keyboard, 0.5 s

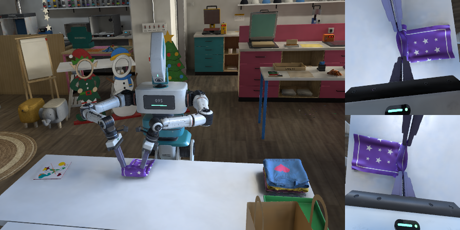R -311 877 1567, 25 96 -8, -16 -4 -99, 4. L -201 879 1550, -34 94 2, 16 4 99, 4. Base. Camera 1725, -1 35 94, 100 4 0

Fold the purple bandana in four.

R> d8 r14 w42 k3 j1 z3 L> d7 r15 w41 k3 j1 x4
